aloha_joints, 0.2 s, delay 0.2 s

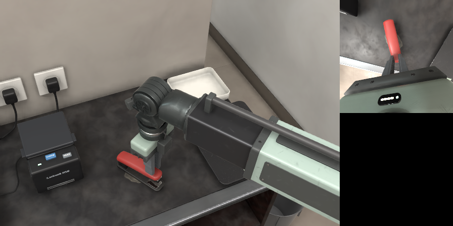R joints 56 118 0 -90 4, 402 -532 878, 0 0 -100, -87 -50 0, 15. Torso joints 634. Camera 633 20 1737, -30 -61 -74, -91 41 3
[0.985, 0.118, -0.004, -1.569, 0.063, 0.13, 0.634]

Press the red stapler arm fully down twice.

[0.984, 0.119, -0.004, -1.572, 0.064, 0.00, 0.632]
